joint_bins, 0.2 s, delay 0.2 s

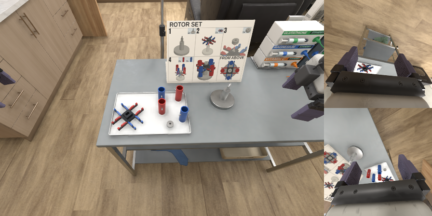R joints -26 127 31 109 -59 78 -40, 454 -360 290, 1 1 -100, -96 27 -1, 94. L joints 95 64 -83 73 91 -98 110, 561 534 221, 6 -4 -100, 98 18 6, 94. Torso joints 298. Base. Camera 232 0 586, 57 -1 -82, -2 -100 0

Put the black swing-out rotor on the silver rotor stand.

128 128 128 128 128 128 128 255 128 128 128 128 128 128 128 255 128 128 96 126
